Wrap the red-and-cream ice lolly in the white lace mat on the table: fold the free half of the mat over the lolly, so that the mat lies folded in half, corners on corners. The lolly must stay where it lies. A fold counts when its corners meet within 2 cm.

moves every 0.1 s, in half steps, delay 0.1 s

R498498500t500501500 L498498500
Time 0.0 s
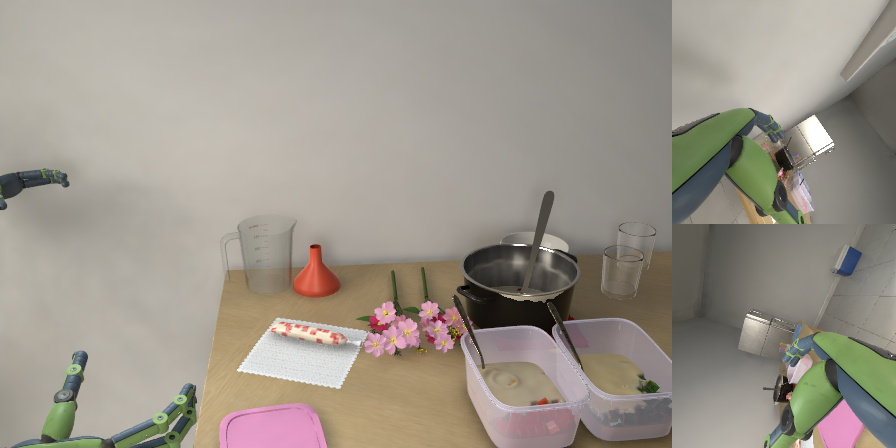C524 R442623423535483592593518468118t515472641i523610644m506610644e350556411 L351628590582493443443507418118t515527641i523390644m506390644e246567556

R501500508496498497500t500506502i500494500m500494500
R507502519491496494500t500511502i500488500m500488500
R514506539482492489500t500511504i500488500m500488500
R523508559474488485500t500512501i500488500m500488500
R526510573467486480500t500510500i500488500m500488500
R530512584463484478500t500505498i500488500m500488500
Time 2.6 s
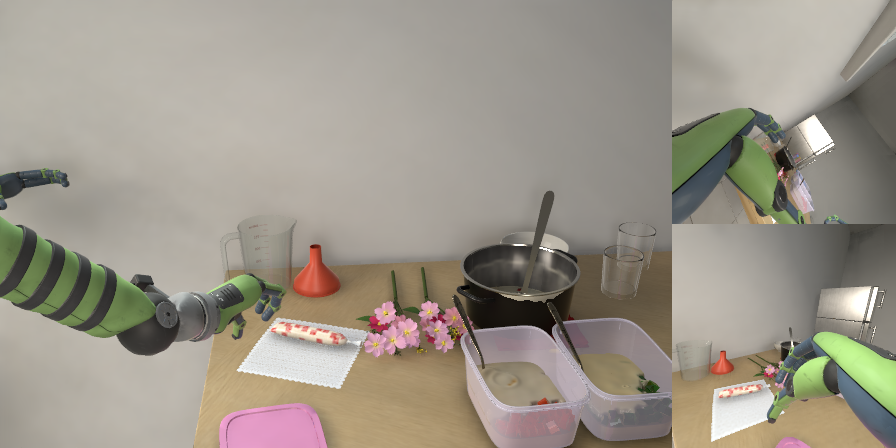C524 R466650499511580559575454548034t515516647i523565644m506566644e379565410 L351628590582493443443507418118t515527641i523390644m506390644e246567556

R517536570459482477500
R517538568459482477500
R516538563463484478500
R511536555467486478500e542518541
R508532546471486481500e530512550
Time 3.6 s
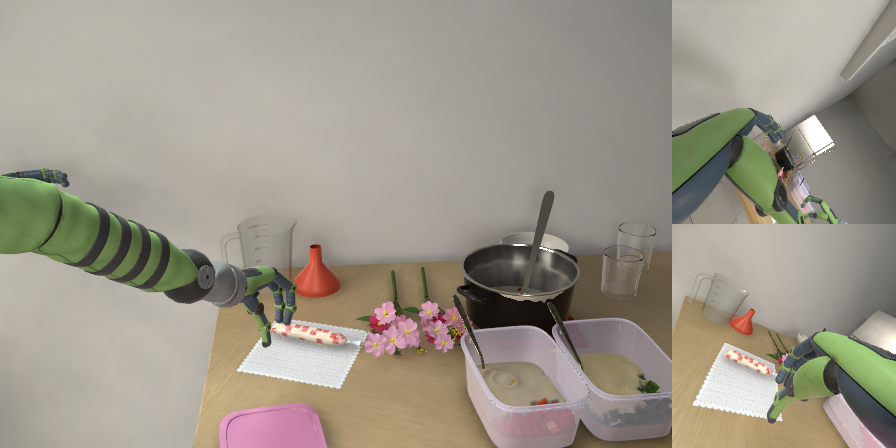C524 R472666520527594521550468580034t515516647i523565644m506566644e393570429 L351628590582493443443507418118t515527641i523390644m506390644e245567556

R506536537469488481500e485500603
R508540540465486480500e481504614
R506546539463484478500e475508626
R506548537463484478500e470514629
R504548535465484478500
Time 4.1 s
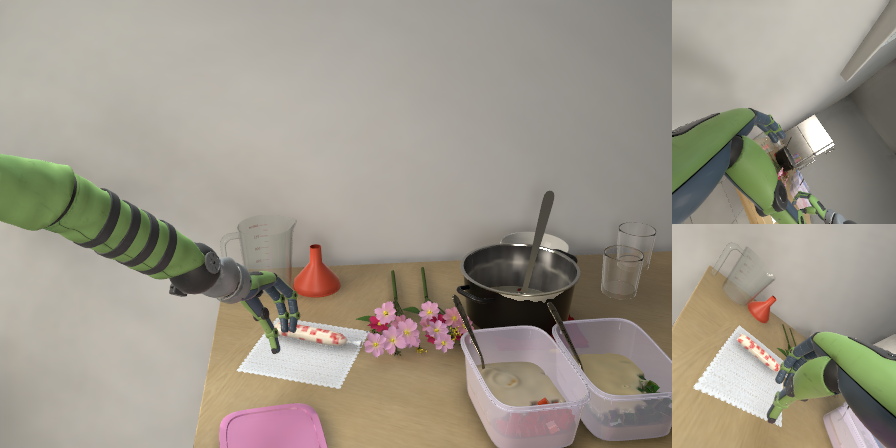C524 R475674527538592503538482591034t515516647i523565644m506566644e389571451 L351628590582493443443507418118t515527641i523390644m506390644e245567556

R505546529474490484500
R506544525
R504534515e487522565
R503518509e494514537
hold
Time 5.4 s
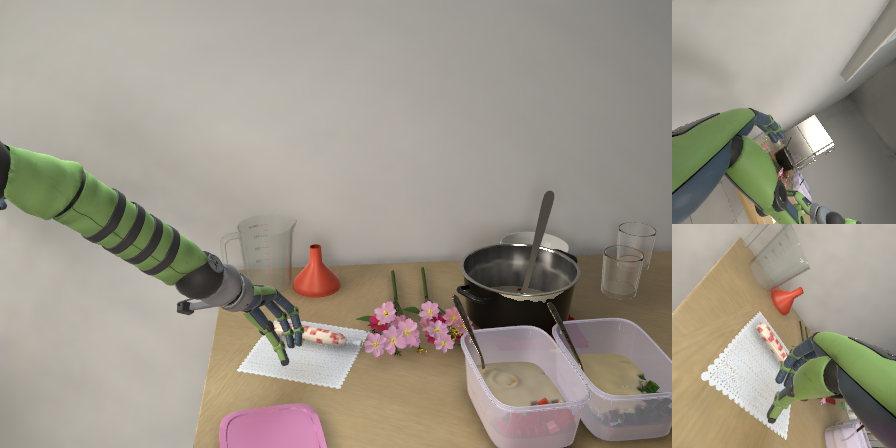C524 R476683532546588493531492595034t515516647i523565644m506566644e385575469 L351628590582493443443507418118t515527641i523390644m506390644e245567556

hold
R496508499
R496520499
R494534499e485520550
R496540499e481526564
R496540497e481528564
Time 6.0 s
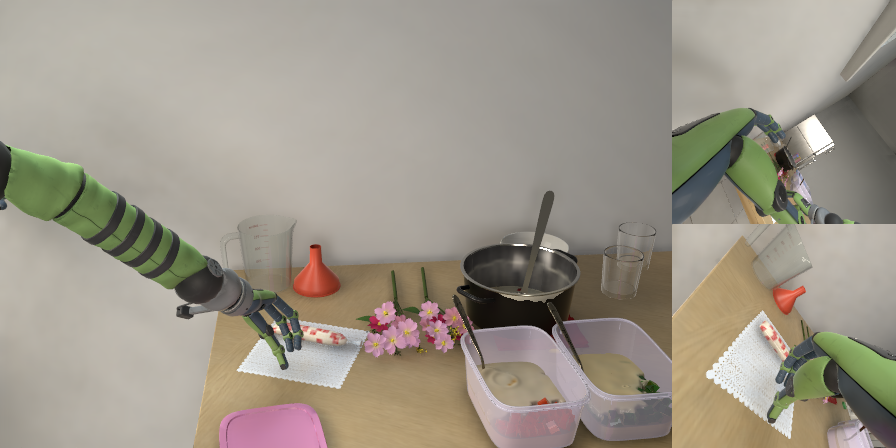C524 R476687532546588493531492595034t515516647i523565644m506566644e383577474 L351628590582493443443507418118t515527641i523390644m506390644e245567556

R498534498e485526552
Re492518533
hold
Rt501500500
hold
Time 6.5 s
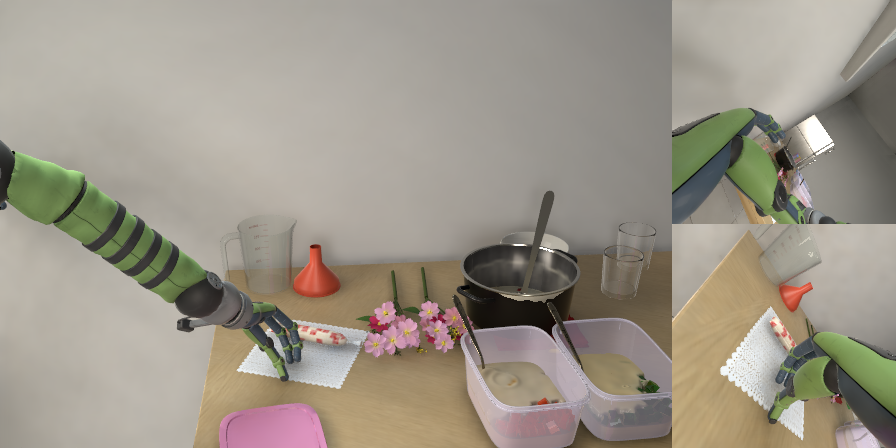C524 R475692532546588493531491595035t514516647i523565644m506566644e381580481 L351628590582493443443507418118t515527641i523390644m506390644e246567556

hold
R503504505t501505500i500495500m500495500
R504504511e500512514
R506504513t501505500i500495500m500495500e499514518
R504504513t501505500i500495500m500495500e496514522
R504504511t501505500i501496500m500495500e497512520
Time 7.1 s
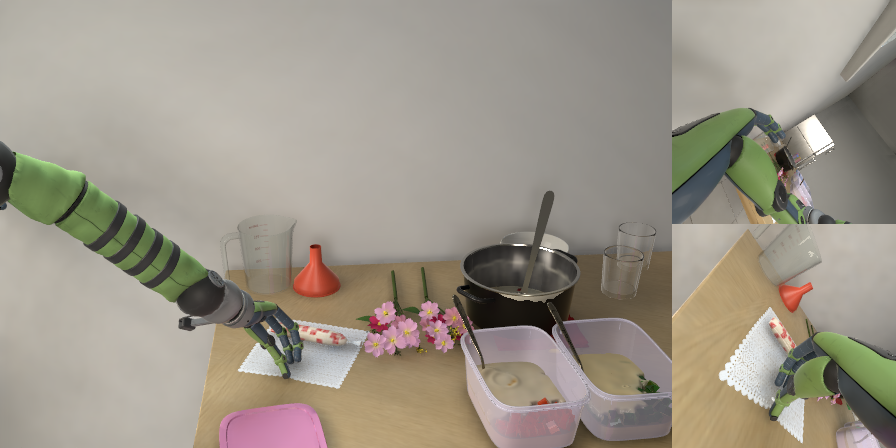C524 R476692534546588492531492595024t514520646i523558643m506560644e380581483 L351628590582493443443507418118t515527641i523390644m506390644e245567556

R504502511t501505500i501497501m500495500e494512521
R504502511t501505500i501497501m500495500e495512519
R502502511500498500500t501505500i500498501m500495500e495512519
R502504511t501505500i500497501m500495500e497512516
R503502509t501505500i500498502m500495500e500510510
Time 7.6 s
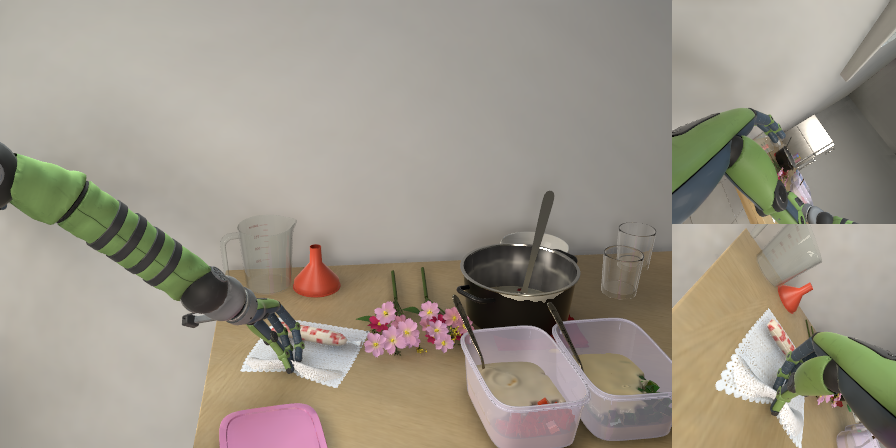C524 R477692536546588493531491595010t514526646i523550642m506553644e379583485 L351628590582493443443507418118t515527641i523390644m506390644e246567556

R503502509t501505500i501499502m500495500e503508507
R503502507t501505500i501499502m500495500e505506505
Ri501498502m500495500e505506505
R501504504t501500500i501503501m500495500
Rt501505500i500500499m500498499
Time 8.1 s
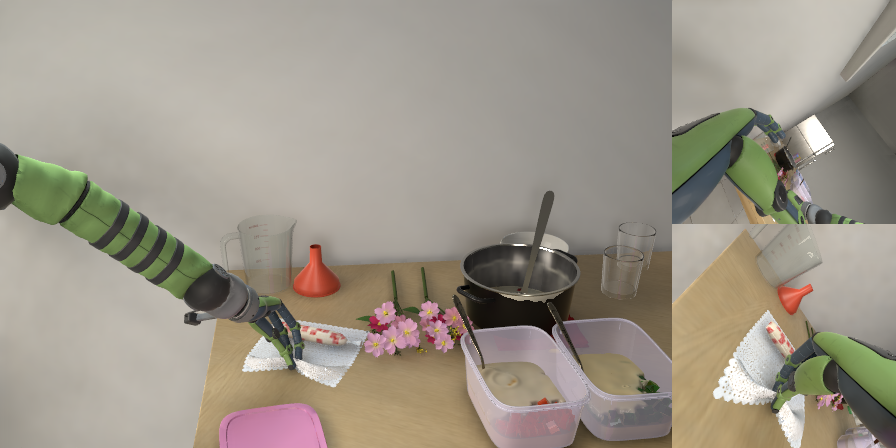C524 R477692538546588493531491595001t514528646i523542643m506545644e380583486 L351628590582493443443507418118t515527641i523390644m506390644e246567556

R501504504t501516499i498495497m500496497
R503490509t502527497i497489495m499493495
R503478517t503531497i497487494m499492495e516492478
R507466521498500500500i497486493e527484458
R506460523t502521498i497488495m500493497e540482444
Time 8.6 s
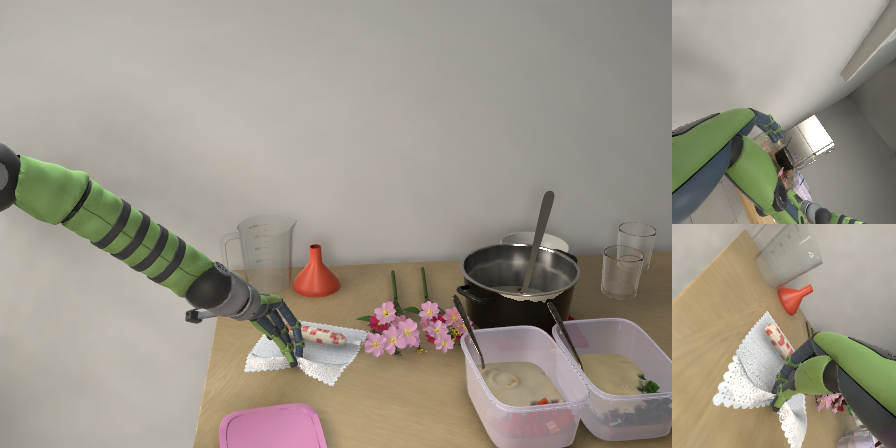C524 R478690540546588493531492595000t514533647i524544643m505545644e381582484 L351628590582493443443507418118t515527641i523390644m506390644e245567556

R506462525498500500500t502511499i496493497m501495498e557486426
R508464528t502510499e575494413
R511464528498500498500e587504405
R511464528e576512422
R509466528e557516449
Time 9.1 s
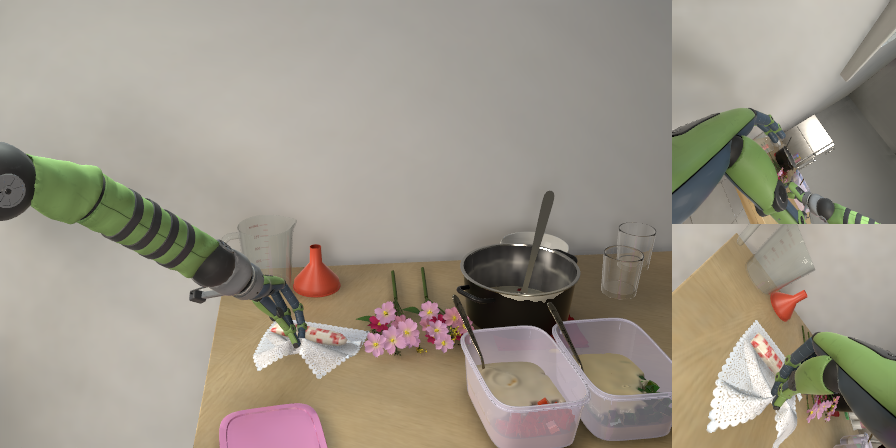C524 R480684545547588491531494595000t514533646i523544644m506545644e395581467 L351628590582493443443507418118t515527641i523390644m506390644e245567556

R509470530
R511478542498500500500
R516486560496500499500
R520502572
R520518572496500499500
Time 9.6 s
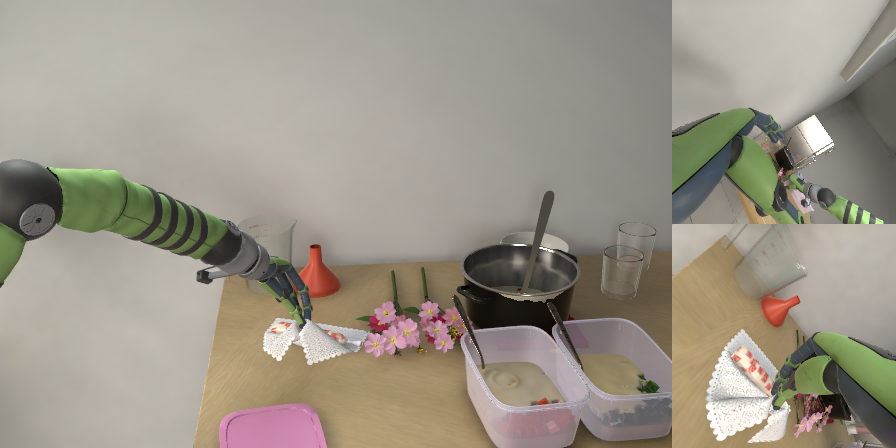C524 R482679554547587489531495595000t514533646i523544644m506545644e403587466 L351628590582493443443507418118t515527641i523390644m506390644e245567556

R518528560
R512530547498500498500
R508520526
R504510513
hold
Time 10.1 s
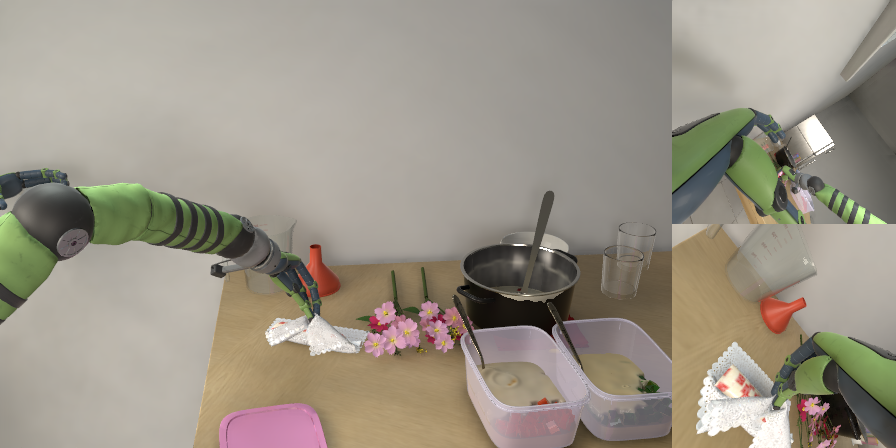C524 R486684564548587487531497595000t514533646i523544644m506545644e406596473 L351628590582493443443507418118t515527641i523390644m506390644e245567556

R500498500
hold
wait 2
R500498500
R500498502t502506500i499497498m500499498
R501498504t501495501i500509500m500510500
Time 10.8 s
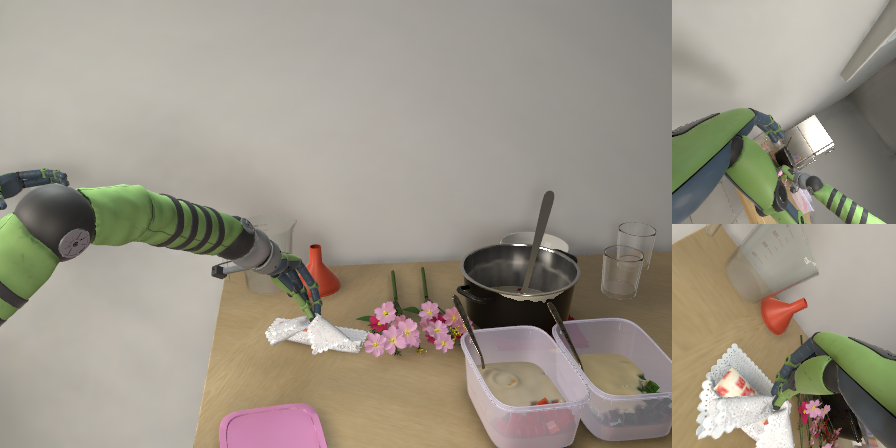C524 R486684565548587488531496595000t514533646i523544644m506545644e406596474 L351628590582493443443507418118t515527641i523390644m506390644e245567556

R501498506t501485500i500516499m500516499
R501498506t501483500i500517500
R501498506i500514500m500512500
R503498507i500507501
R503498509
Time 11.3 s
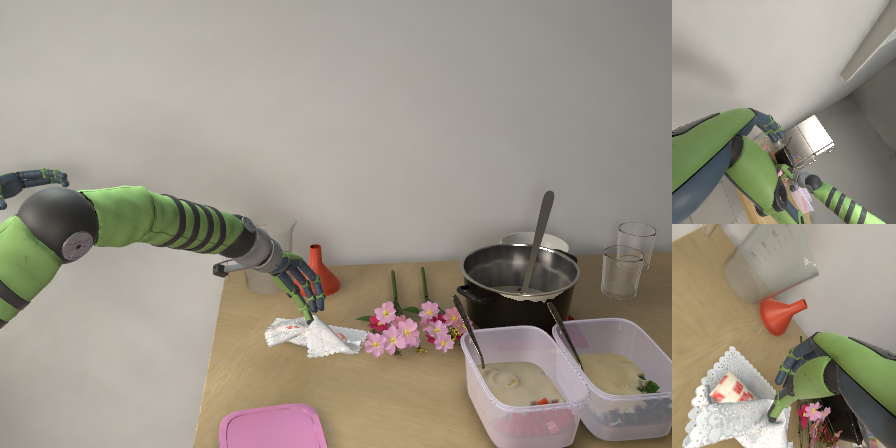C524 R486684567548587488531496595034t515516647i523565643m507565644e407597474 L351628590582493443443507418118t515527641i523390644m506390644e245567556

R502500511
R502500511
R504500513
R506498515
R505500519
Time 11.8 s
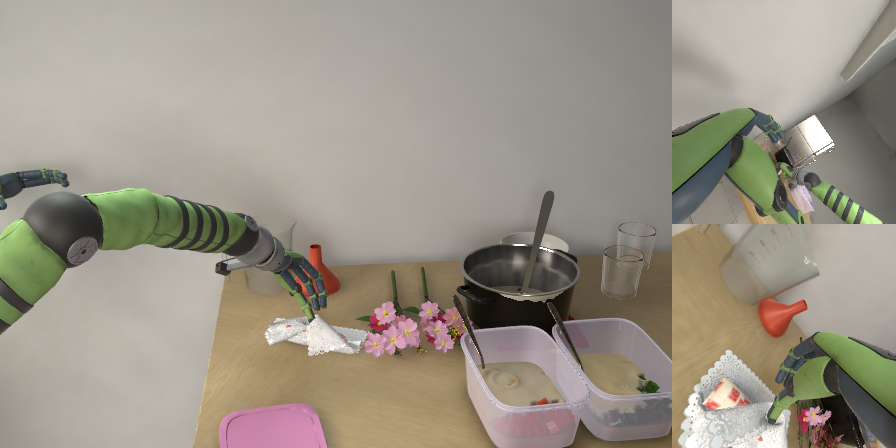C524 R487684569548587488531496595035t515516647i523566644m507566644e408600476 L351628590582493443443507418118t515527641i523390644m506390644e245567556

R505502521
R507504521
R507506519
R505510519
R505512517
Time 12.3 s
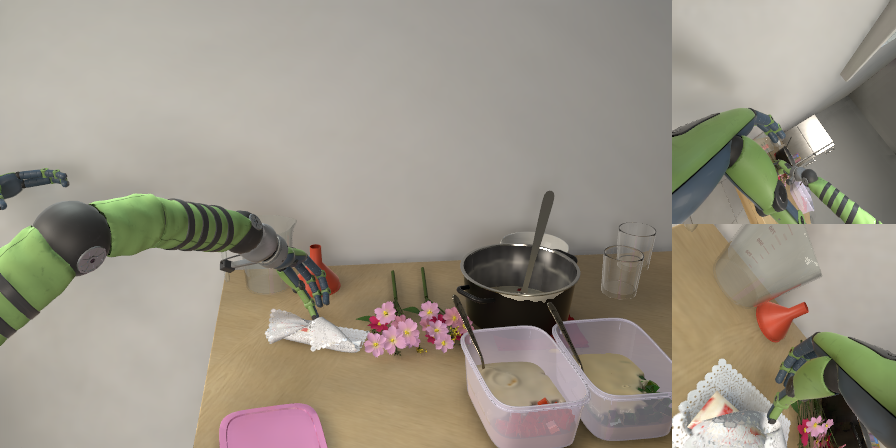C524 R489686574548587488531496595035t515516647i523566644m507566644e409605479 L351628590582493443443507418118t515527641i523390644m506390644e245567556

R504514515
R504514513
R502514512
R498514514
R491514515
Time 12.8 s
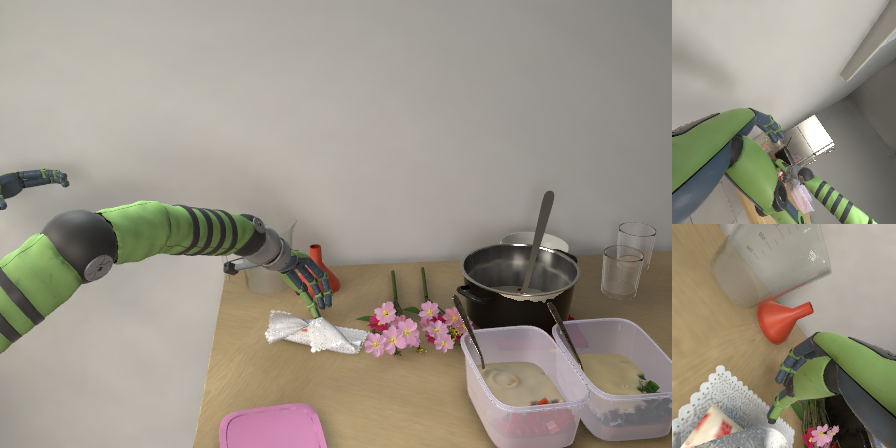C524 R490688577548587488531496595035t515516647i523566644m507566644e410608481 L351628590582493443443507418118t515527641i523390644m506390644e245567556

R483512515
R477506516
R473500518
R471492515
R471484513
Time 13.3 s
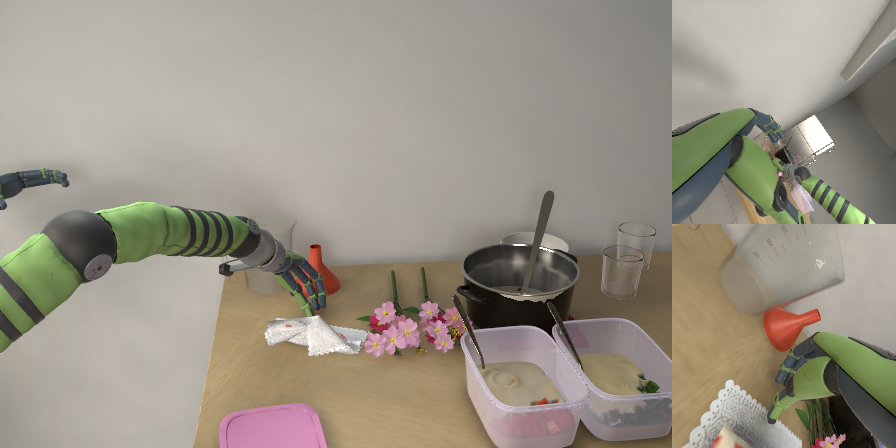C524 R485690581548587488531496595035t515516647i523566644m507566644e408609485 L351628590582493443443507418118t515527641i523390644m506390644e245567556

R474466508
R479448505
R483428493
R485414481
R483406469
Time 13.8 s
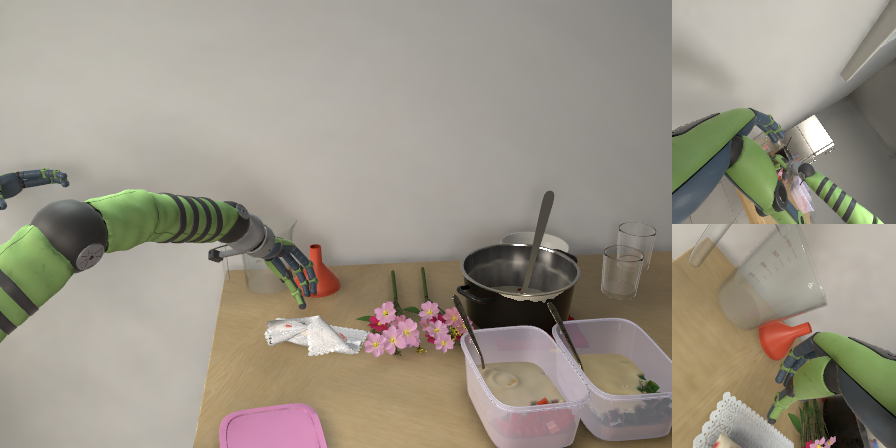C524 R481680581548587488531496595035t515516647i523566644m507566644e406603482 L351628590582493443443507418118t515527641i523390644m506390644e245567556

R483404459
R484410451
R485418447
R486434449
R489450458
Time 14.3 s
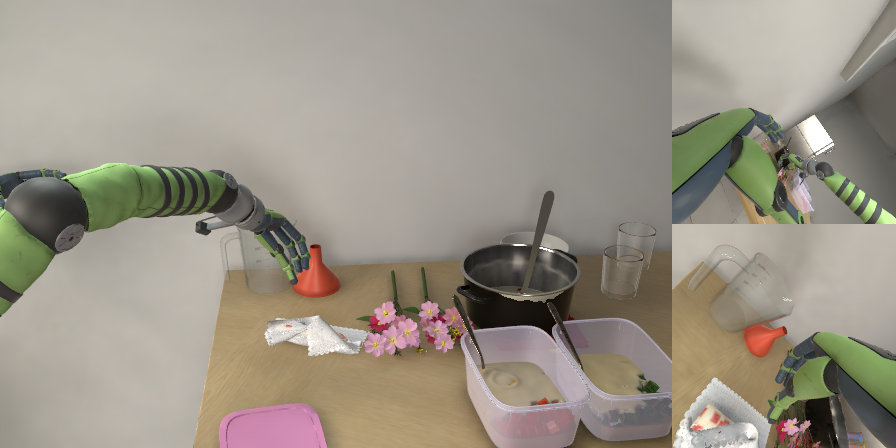C524 R478663572548587488531496595035t515516647i523566644m507566644e404591471 L351628590582493443443507418118t515527641i523390644m506390644e245567556

R492472472
R496486485
hold
hold
hold
R500510486
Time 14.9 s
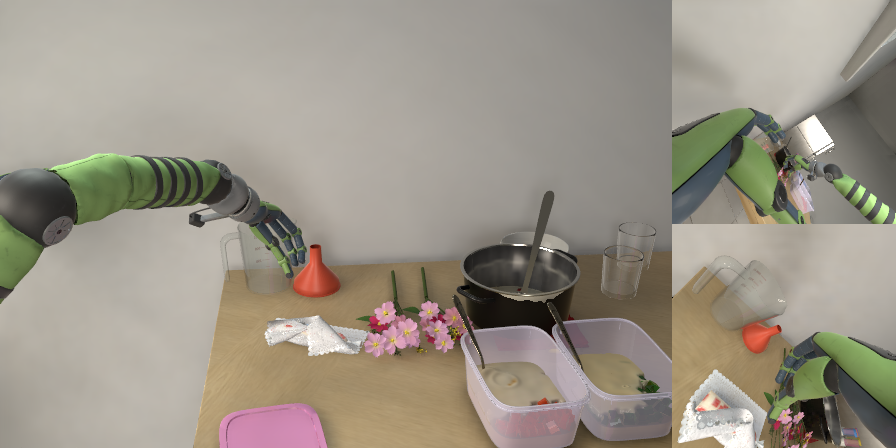C524 R477659569548587488531496595035t515516647i523566644m507566644e403588468 L351628590582493443443507418118t515527641i523390644m506390644e245567556

R502526474504500499500
R507550459507500497500
R508568453509500495500e489484490
R507580457511500496500e483488505
R508584463511500496500
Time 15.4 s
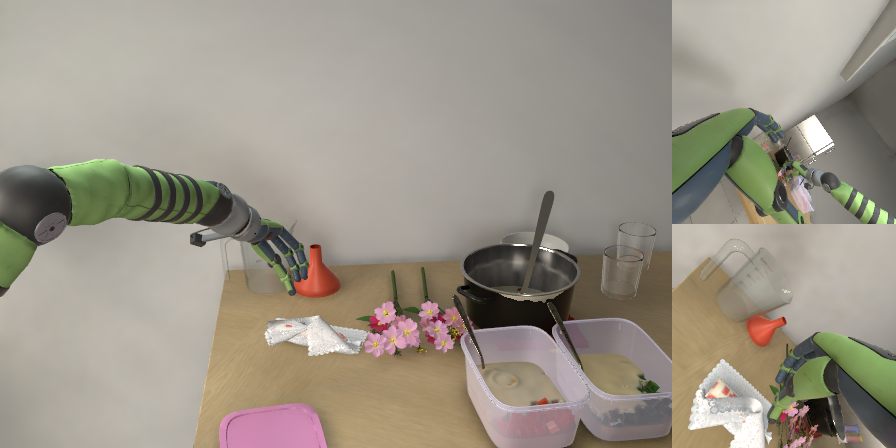C524 R479669562550586491531492595035t515516647i523566644m507566644e402586465 L351628590582493443443507418118t515527641i523390644m506390644e245567556

R508576479513500496500
R508566491513500496500e507516517
R507548507512500498500
R511530518
R513512529504500499500
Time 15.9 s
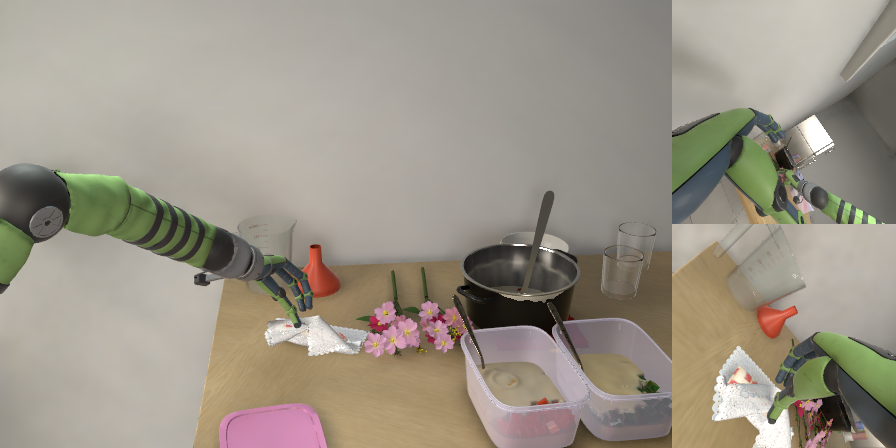C524 R481682561552586498531483594035t515516647i523566644m507566644e402588468 L351628590582493443443507418118t515527641i523390644m506390644e245567556

R514502537
R516498539
R520502540
R522504538
R522510536
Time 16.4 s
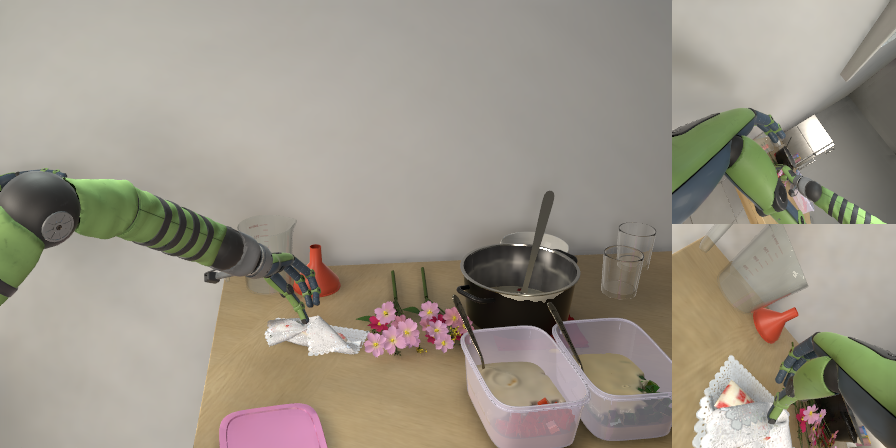C524 R485683569552585498531483594035t515516647i523566644m507566644e401593477 L351628590582493443443507418118t515527641i523390644m506390644e245567556

R521514532
R522516526
R523518520
R524518514
R525516508
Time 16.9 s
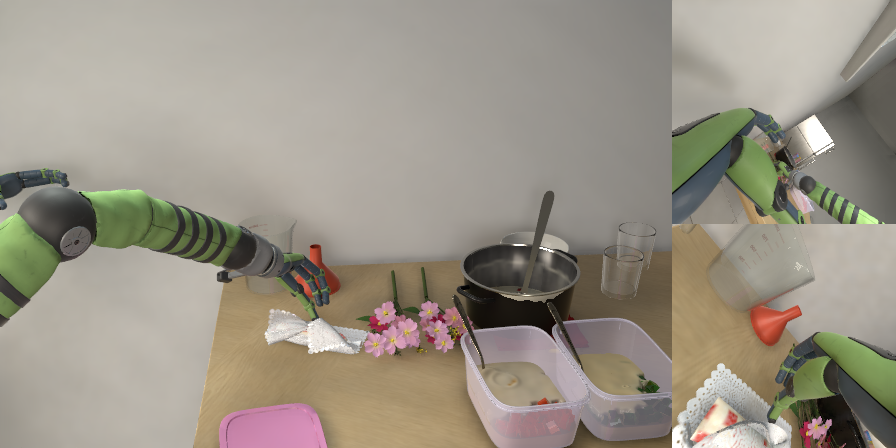C524 R489687575552585498531483594035t515516647i523566644m507566644e405601480 L351628590582493443443507418118t515527641i523390644m506390644e245567556

R526512502
R529508497
R531504495
R532502491
R530500493
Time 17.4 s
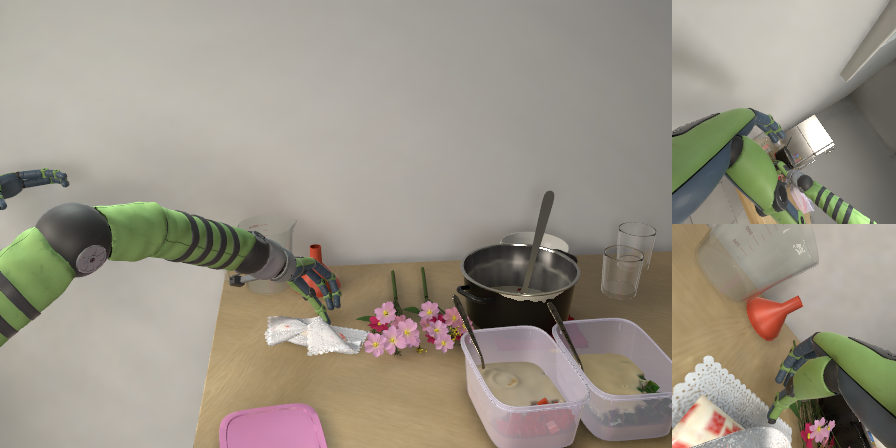C524 R495689575552585498531483594035t515516647i523566644m507566644e410606479 L351628590582493443443507418118t515527641i523390644m506390644e245567556

R526498492
hold
hold
hold
hold
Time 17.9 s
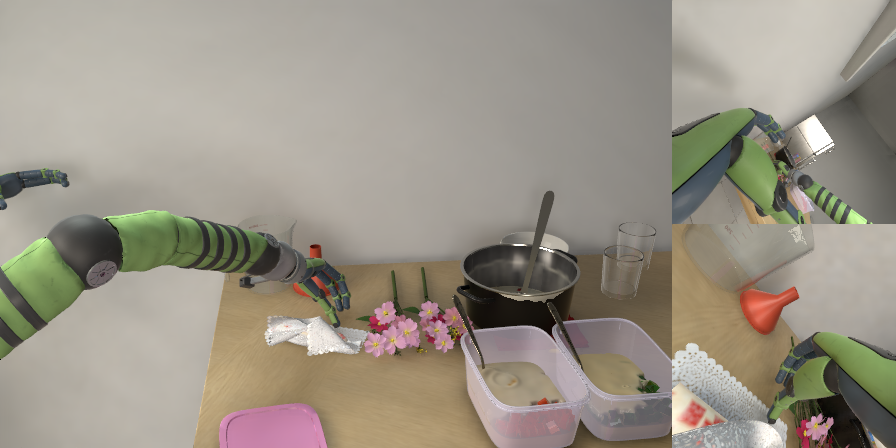C524 R499689574552585498531483594035t515516647i523566644m507566644e413609478 L351628590582493443443507418118t515527641i523390644m506390644e245567556

R494480497
R488462496498500502500
R475436492497498504500
R462422484495498505500
R442420474495498507500
R427428463493500507500e469426456
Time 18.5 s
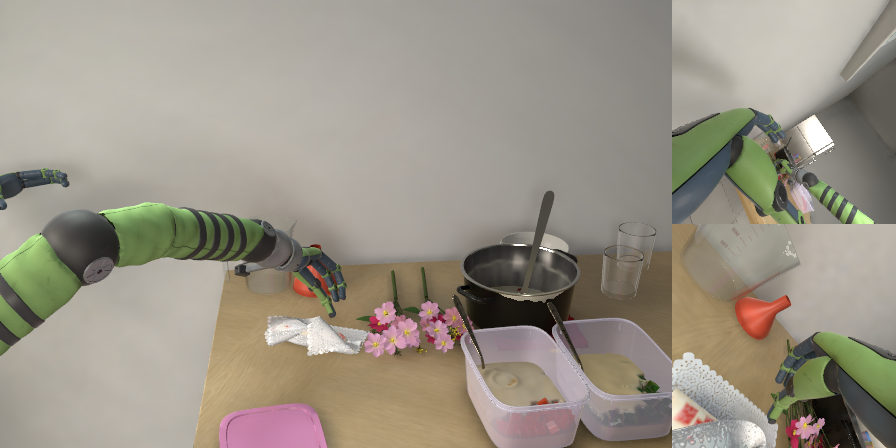C524 R496682573551586498530485594035t515516647i523566644m507566644e412604474 L351628590582493443443507418118t515527641i523390644m506390644e245567556

R416450455492500509500e460422459
R411476451492500509500e460428463
R420516454492500509500e469450477
R435548463492500509500e481474493
R459564477493500507500
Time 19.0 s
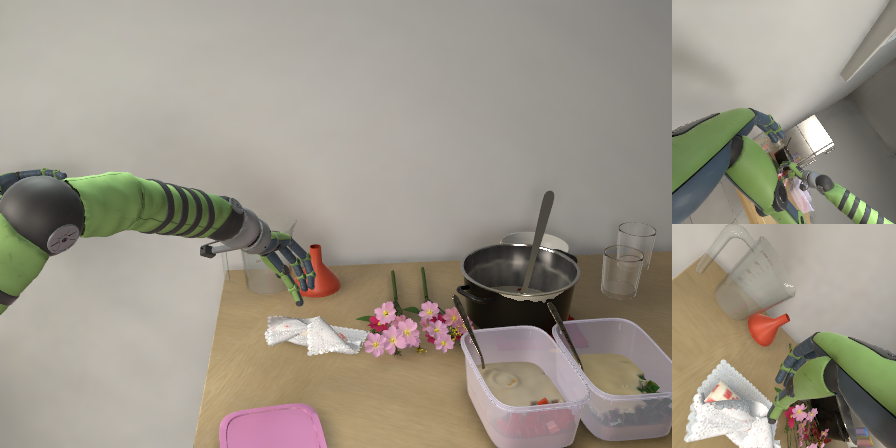C524 R478674564546588494531491595035t515516647i523566644m507566644e404588465 L351628590582493443443507418118t515527641i523390644m506390644e245567556

R480560488495500505500
R491540494497500504500
hold
hold
hold
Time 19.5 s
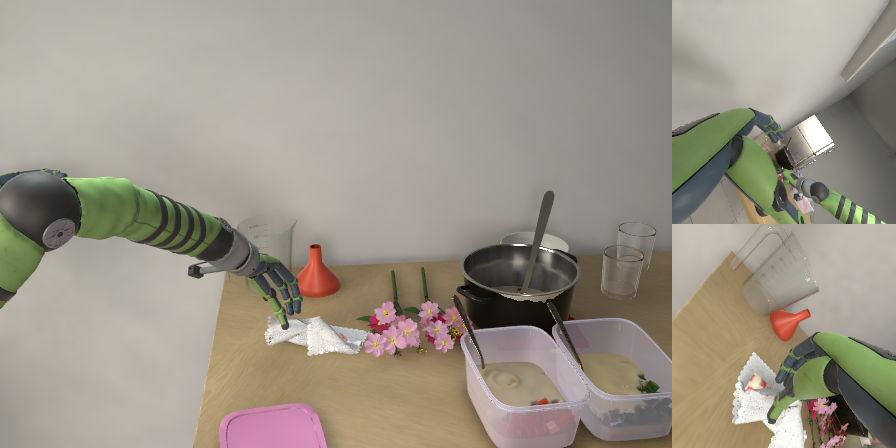C524 R475683562543590491531495595035t515516647i523566644m507566644e404589467 L351628590582493443443507418118t515527641i523390644m506390644e246567556

hold
Rt500505500i500494500m500495500
R500500498
Ri500494500m500495500
Rt500504500i500494500m500495500
Rt500504500i500494500m500495500
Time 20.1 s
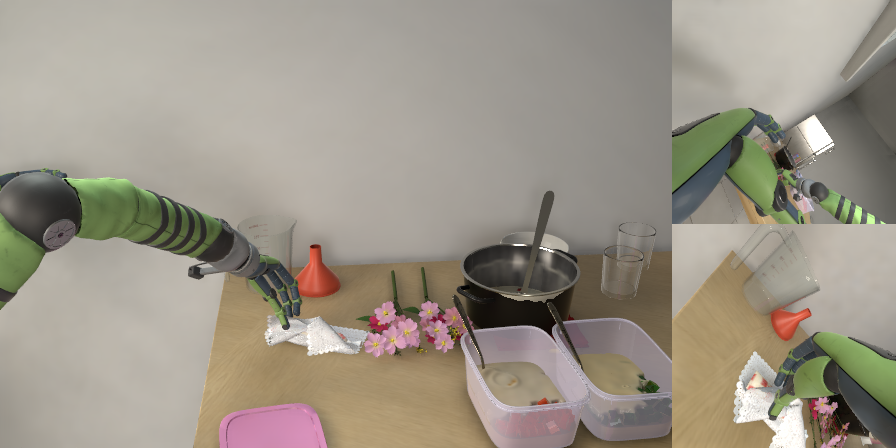C524 R475684561543590491531495595025t515520647i523559644m507560644e405590467 L351628590582493443443507418118t515527641i523390644m506390644e245567556

Rt500504500i500494500m500495500
Rt500504500i500494500m500495500
Rt500504500i500494500m500495500
Rt500504500i500494500m500495500
Rt500504500i500494500m500495500
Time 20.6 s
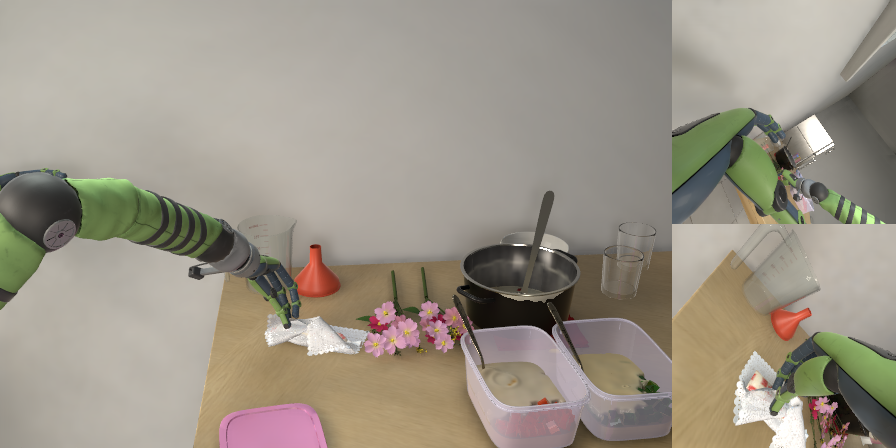C524 R475684561543590491531495595010t515526647i523549644m507552644e405590467 L351628590582493443443507418118t515527641i523390644m506390644e245567556

Rt500504499i500494499m500495500
Rt500504499i500494499m500495500
Rt500504500m500495500
Rt500505500m500494500
hold
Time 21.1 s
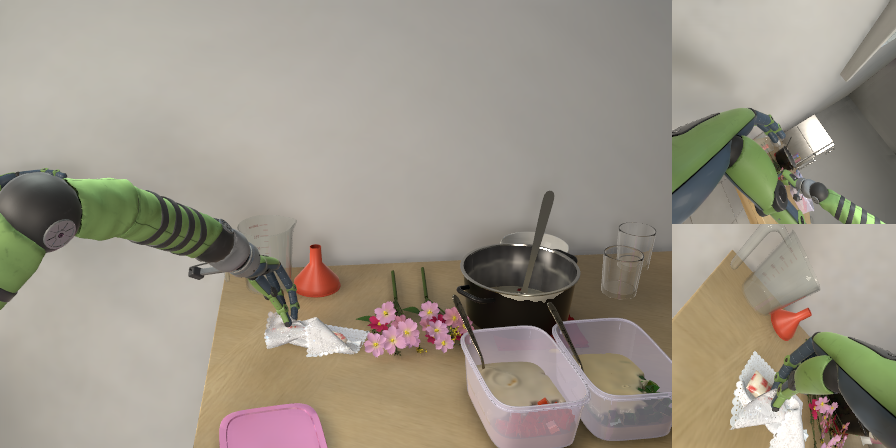C524 R475684561543590491531495595000t515530646i524544645m507545644e405590467 L351628590582493443443507418118t515527641i523390644m506390644e245567556

Ri498495498m499498499
Rt501515499i496489495m499495497
Rt502526497i494484492m499492495
Rt503530496i494483491m499491495
hold
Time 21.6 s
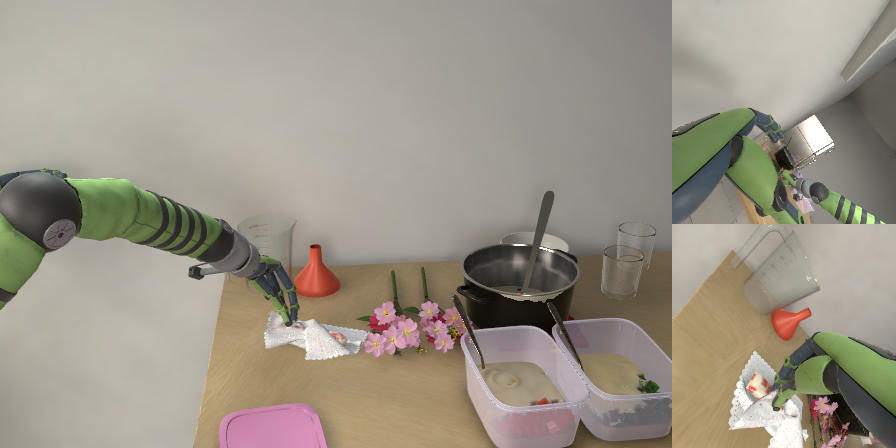C524 R475684561543590491531495595000t513532646i523541644m506543644e405590467 L351628590582493443443507418118t515527641i523390644m506390644e245567556

R498500500
Ri496483491
hold
hold
R500500498i494487492
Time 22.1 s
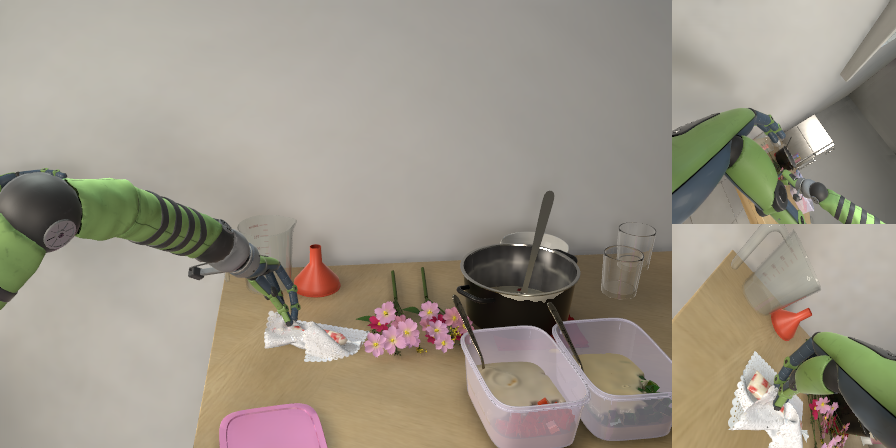C524 R475684562543590491531495595000t513533646i524539643m505543644e405590467 L351628590582493443443507418118t515527641i523390644m506390644e245567556

hold
Rt505528496i494487492
Ri497485491m501490494
hold
Ri494487493
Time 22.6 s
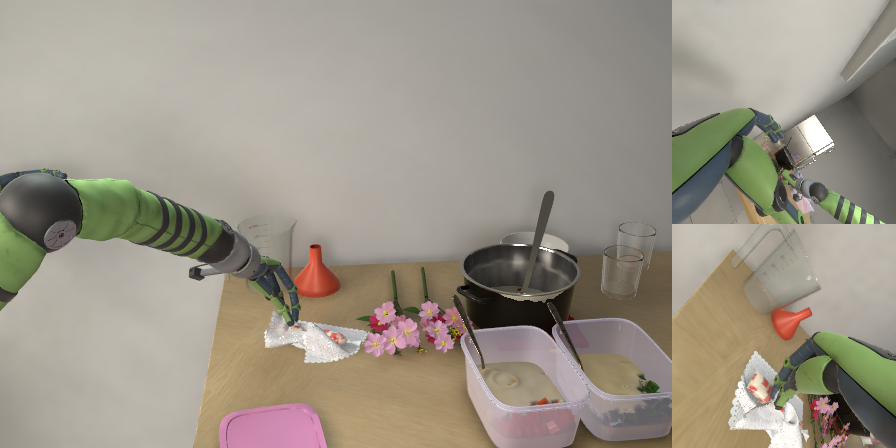C524 R475684562543590491531495595000t511534646i523539643m506544645e405590467 L351628590582493443443507418118t515527641i523390644m506390644e245567556

Ri496486492
hold
R499496504t505526496i494490494m497486493
R502492512i495488493
R504492525498500498500
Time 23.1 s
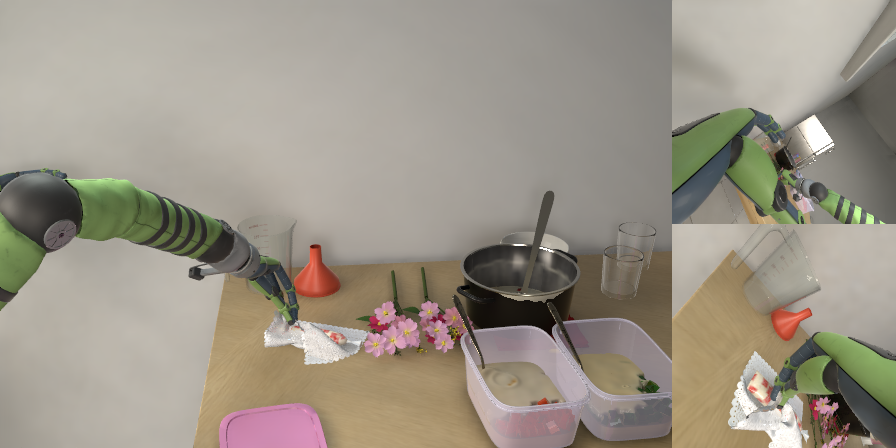C524 R475684562543590491531495595000t509536646i522538643m506548646e405590468 L351628590582493443443507418118t515527641i523390644m506390644e245567556

R507492534
R504498537497500495500
R504504537
R502514537497500495500
R503522533499500496500
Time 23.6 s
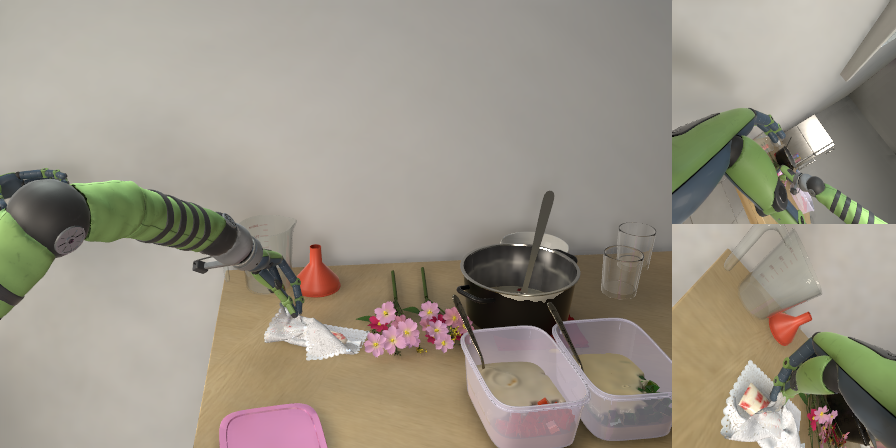C524 R476684568545589489531496595000t509536646i523536642m505547646e406594472 L351628590582493443443507418118t515527641i523390644m506390644e245567556

R502526527499500496500
R501526518499500496500
R498520512
R499512506
hold
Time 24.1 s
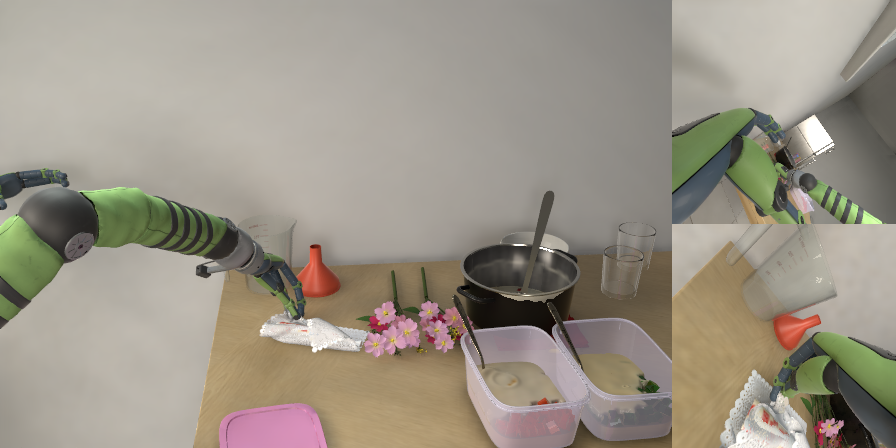C524 R476689573547587488531497595000t509536646i523536642m505547646e406599478 L351628590582493443443507418118t515527641i523390644m506390644e245567556

hold
hold
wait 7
R500498500t507521497i496493495m501488493
R502498500t506505500i499507499m501500496
R504498503t506486501i502522502m501514497
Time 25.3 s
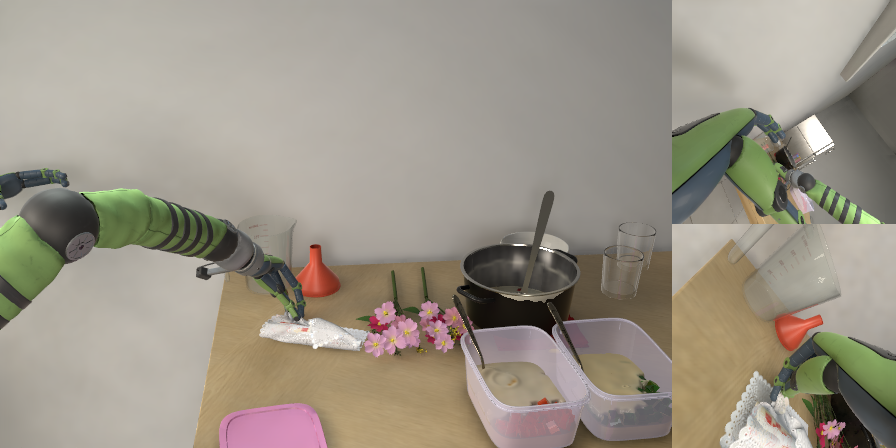C524 R477689574547587488531497595000t509538646i522539642m506549646e406599479 L351628590582493443443507418118t515527641i523390644m506390644e245567556

R503498505t505478501i501521501m500512497
R503498507t506474500i500522501m500515498
R503496507t501488499m500509500
R505496505t500497500i500506501m500504501
R505496505i500501501
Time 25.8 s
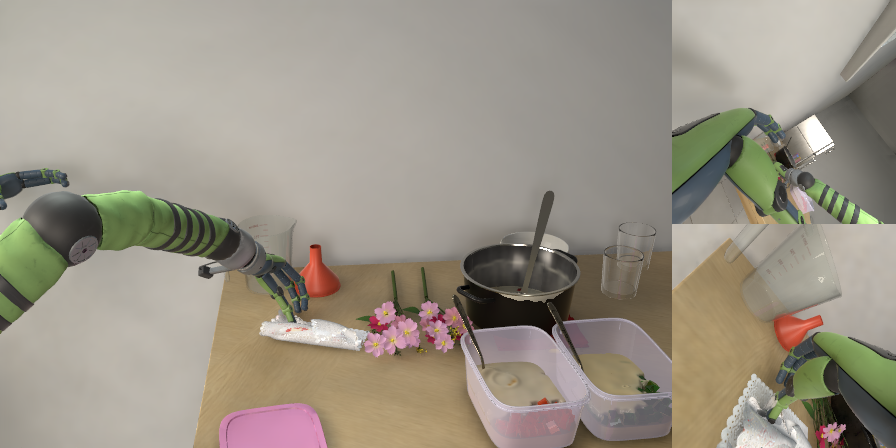C524 R477689575547587488531497595036t516516647i523566643m506566643e406601479 L351628590582493443443507418118t515527641i523390644m506390644e245567556

R507498505
R507498507i500499500
R509498510
R509498510
R512498500502500498500
